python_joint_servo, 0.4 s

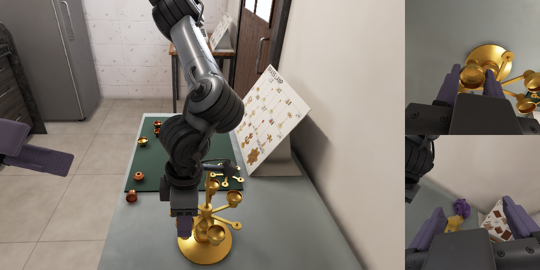R joints -38 12 3 134 -22 -11 -40, 398 -170 430, 89 42 -17, 38 -48 79, 94. L joints 42 5 -66 55 -69 -46 -25, 451 19 151, 0 0 -100, -57 82 0, 39. Torso joints 725. Base. Camera 651 -263 597, -42 72 -55, 85 52 3
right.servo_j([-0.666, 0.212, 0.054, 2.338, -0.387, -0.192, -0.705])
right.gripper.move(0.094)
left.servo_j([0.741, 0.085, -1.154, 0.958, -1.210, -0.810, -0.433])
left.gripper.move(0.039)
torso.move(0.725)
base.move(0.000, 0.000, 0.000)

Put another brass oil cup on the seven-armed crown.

left.servo_j([0.735, 0.072, -1.179, 0.906, -1.141, -0.788, -0.489])
left.gripper.move(0.029)
